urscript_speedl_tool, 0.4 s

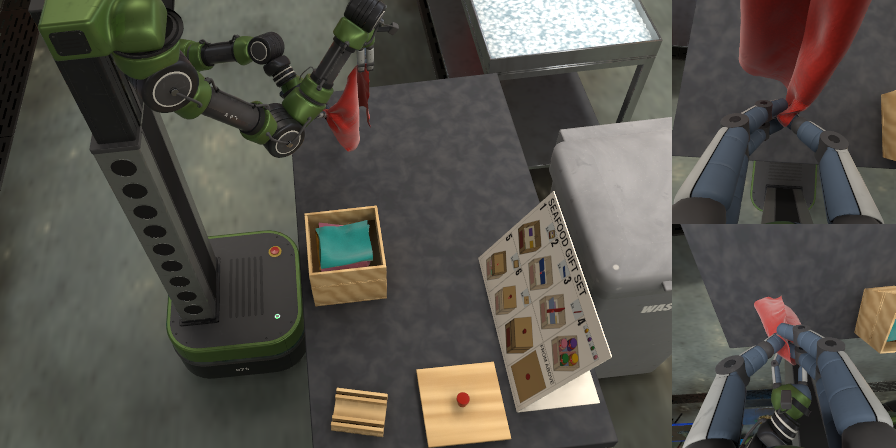R -8 1213 1353, 0 100 0, 9 0 -100, 0, tips 0 -7 146, 12 1 147, -12 2 148. L -127 1364 1344, 57 82 5, 9 0 -100, 0, tips 0 3 146, 12 -4 148, -12 -6 147. Base. Camera 1566, -5 81 58, 100 7 0

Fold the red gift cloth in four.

speedl(in_tool([0.000, 0.000, 0.000, 0.00, 0.00, 0.00]), a=5) # right
rq_move(255) # right
set_thumb([0.000, 0.000, 0.000]) # right
set_index([0.000, 0.000, 0.000]) # right
set_middle([0.000, 0.000, 0.000]) # right
speedl(in_tool([0.000, 0.002, 0.002, 0.00, 0.00, 0.00]), a=5) # left
rq_move(232) # left
set_thumb([0.000, 0.076, 0.017]) # left
set_index([0.000, -0.069, 0.013]) # left
set_middle([0.000, -0.061, 0.012]) # left
set_base([0.000, 0.000, 0.000])
